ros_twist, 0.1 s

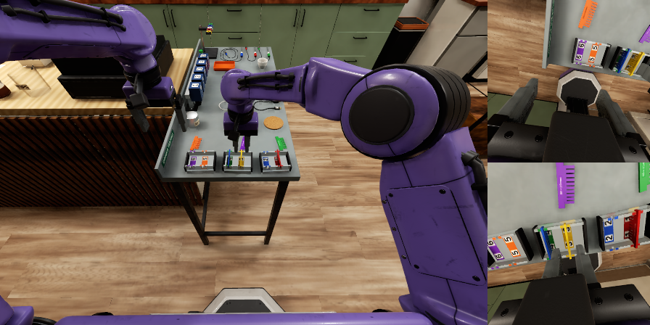R 559 3 86, 0 -1 -100, -1 -100 1, 24. L 529 206 206, 0 0 -100, 0 -100 0, 94. Camera 126 -1 550, 62 -1 -78, -1 -100 0

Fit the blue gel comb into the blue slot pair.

right_twist: {linear: {x: 0.000, y: 0.093, z: -0.046}, angular: {x: -0.03, y: 0.00, z: -0.04}}
right_gripper: {position: 0.024}
left_twist: {linear: {x: 0.000, y: 0.000, z: 0.000}, angular: {x: 0.00, y: 0.00, z: 0.00}}
left_gripper: {position: 0.094}
